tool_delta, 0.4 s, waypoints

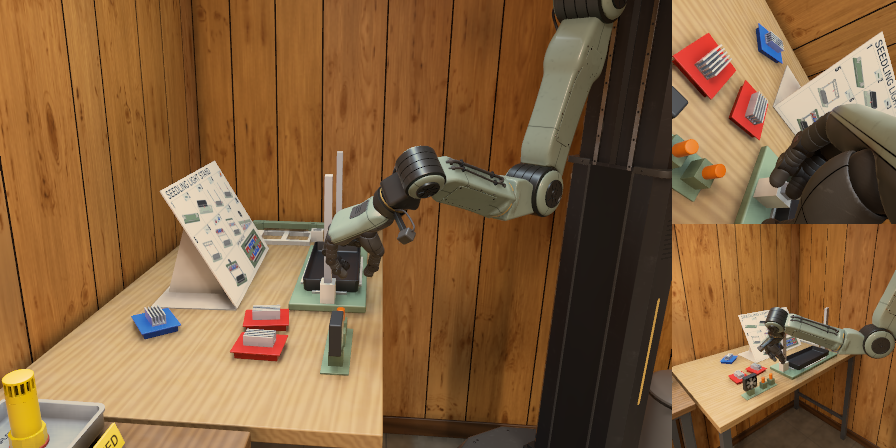R 44 358 964, 11 89 44, -97 0 24, 30, tips 20 31 148, 31 81 150, 8 81 149, -13 48 79. Base. Camera 489, 0 27 96, 100 -1 0

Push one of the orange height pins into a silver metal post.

R550522518500503499502t499499500i500501500m500500500r500500500 B500500500
